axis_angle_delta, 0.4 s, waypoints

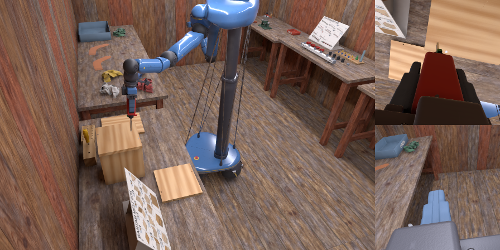R 407 -559 501, 67 -69 -27, -72 -70 0, 0. L 264 890 492, 4 14 -99, 59 -80 -9, 46. Base. Camera -385 1986 1300, 23 -77 -60, -95 -30 2

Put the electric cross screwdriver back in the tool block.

right position: 0.0 0.1 0.0
left position: 0.1 0.1 0.0; rotation: 0.58 0.79 -0.21 0.1; gripper: 3.6
